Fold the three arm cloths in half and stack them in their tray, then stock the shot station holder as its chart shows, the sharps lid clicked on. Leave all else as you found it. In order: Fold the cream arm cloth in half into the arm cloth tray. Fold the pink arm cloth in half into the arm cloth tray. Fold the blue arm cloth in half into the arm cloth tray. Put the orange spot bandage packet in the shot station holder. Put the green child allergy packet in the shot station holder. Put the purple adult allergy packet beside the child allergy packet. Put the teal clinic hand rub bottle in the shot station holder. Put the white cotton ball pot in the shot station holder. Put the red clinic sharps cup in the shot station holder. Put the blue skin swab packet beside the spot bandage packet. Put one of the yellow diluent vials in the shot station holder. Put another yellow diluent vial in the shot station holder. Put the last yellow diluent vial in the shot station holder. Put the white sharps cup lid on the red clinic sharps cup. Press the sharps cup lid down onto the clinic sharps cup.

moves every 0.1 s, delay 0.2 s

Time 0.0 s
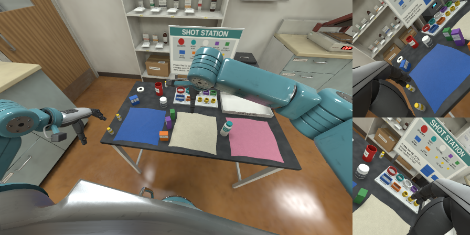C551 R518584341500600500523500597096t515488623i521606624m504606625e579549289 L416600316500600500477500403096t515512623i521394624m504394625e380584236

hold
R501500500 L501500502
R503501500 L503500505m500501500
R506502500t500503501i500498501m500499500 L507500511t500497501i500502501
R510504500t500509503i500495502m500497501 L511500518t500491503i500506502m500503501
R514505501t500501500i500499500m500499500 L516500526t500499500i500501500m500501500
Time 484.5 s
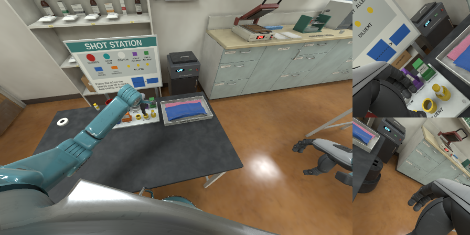C551 R610603284500600500523500597062t515508624i521586625m504585625e631515205 L454625364500600502518502402037t515479624i522427625m504427626e415596285

L469498472499495500500t500502500i500499500m500499500e471495475
L469498472499495500500t500501500e471492475
L470498472499494500500t500501500i500499500m500498500e472491474
L470498472499494500500t500501500e474491472
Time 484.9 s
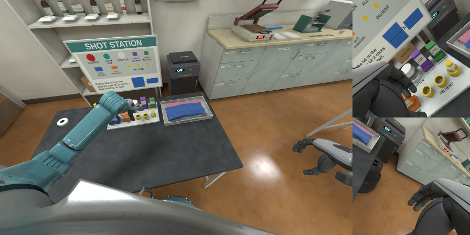C551 R610603285500600500523500597062t515508624i521586625m504585625e631515205 L441624352500600501525501403039t515481624i522426626m504426626e403596275

L469498472499494500500
L468499473499494500500
L468501473499494500500i499499500
L469502473500493500500
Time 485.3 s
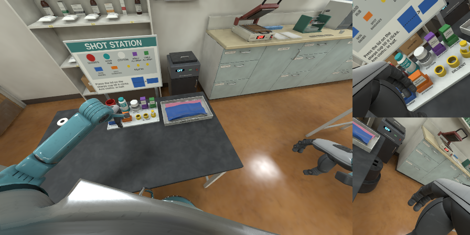C551 R610603285500600500523500597062t515508624i521586625m504585625e631515205 L428623340500600500533500406041t515481624i522426626m504424626e392592263

L469501473500493500500i500499500
L468501473500493501500
L468502473499492501500t500501500
L468502473499492500500
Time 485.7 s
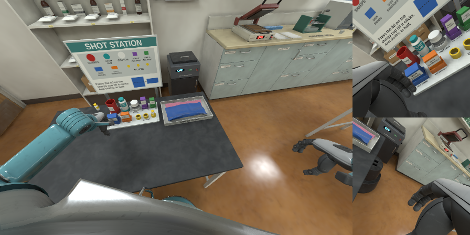C551 R610603285500600500523500597062t515508624i521586625m504585625e631515205 L415623329501600500542500409042t515481624i521425626m504424626e384587248

L468502473500493500500
L468502473500493501500
L468502473500493501500
L468502473500492500500
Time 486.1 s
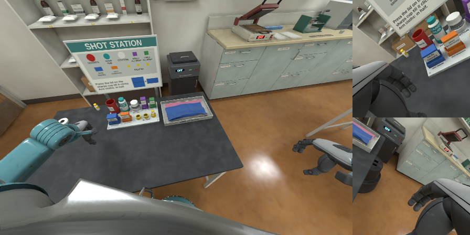C551 R610603285500600500523500597062t515508624i521586625m504585625e631515205 L403624319501600500551500414042t515482624i521424626m504424626e383583231

L468502473500492500500e507490466
L468502473499493501500
L468502473499493501500t500501500i500499500m500499499
L468501473500493500500e519500472
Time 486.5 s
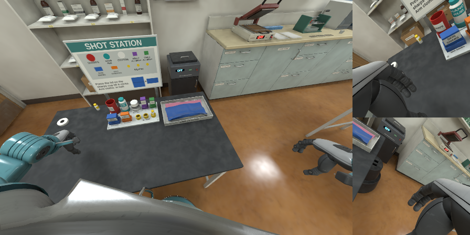C551 R610603284500600500523500597062t515508624i521586625m504585625e631515205 L389625307501600500560500420043t515482624i521424626m504424626e386580216

L469501473500493500500e527511475
L468502473500493500500e526511479
L468502473500492500500e519504483
L468502473500492501500e518504486
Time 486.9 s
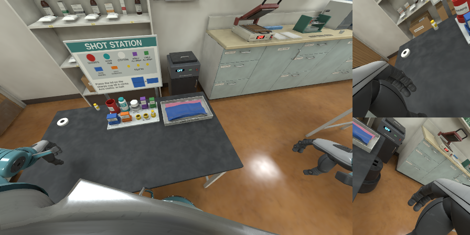C551 R610603285500600500523500597062t515508624i521586625m504585625e631515205 L375625295500600500568500427044t515483624i521424626m504424625e393580204

L469502473500493501500e516504489
L469502473500493500500e514504491
L468502473500493500500t500501500i500499500m500499500e513506495
L468502473500493500500e510504496
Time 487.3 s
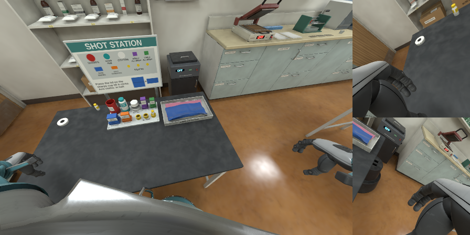C551 R610603285500600500523500597062t515508624i521586625m504585625e631515205 L361626283500600500576500435044t515483624i521424626m504423625e401582198

L469504473499493500500
L470506473499493501500
L470507474500493501500
L473507476500493500500
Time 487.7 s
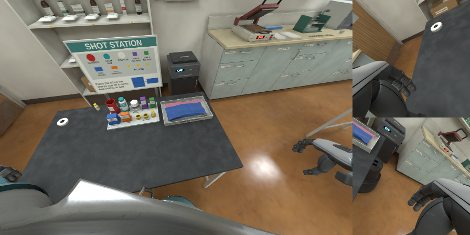C551 R610603285500600500523500597062t515508624i521586625m504585625e631515205 L349627273501600500581499442046t515483624i521423626m504423625e405583196

L477507479500494500500
L481506483500496501500
L485505487500497501500
L489504491500497500500
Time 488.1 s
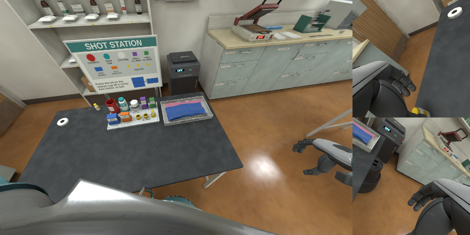C551 R610603285500600500523500597062t515508624i521586625m504585625e631515205 L337630262501600500587499450046t515484624i521423626m504423625e405581194

L493502495
L497501498
L499500499
hold
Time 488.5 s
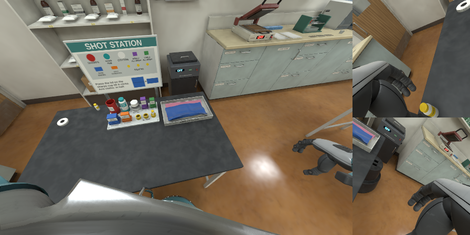C551 R610603285500600500523500597062t515508624i521586625m504585625e631515205 L333632259501600500588500453046t515484624i521423626m504423625e404581194

hold
L500502500m500501500
L500504500t500499500i500501500
L500508500t501495500i500503500
L500512500t500498500m500502500
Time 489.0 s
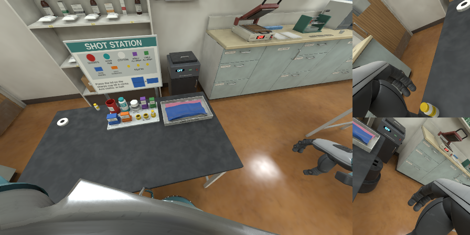C551 R610603285500600500523500597062t515508624i521586625m504585625e631515205 L333632259500600500588500453046t515484624i521423626m504423625e404581194

L500517500t500497500m500501500
L500519500t500494499i500504499m500502500
L500517500t500499500i500501500m500499500
L500515500t500497500i500503500m500501500
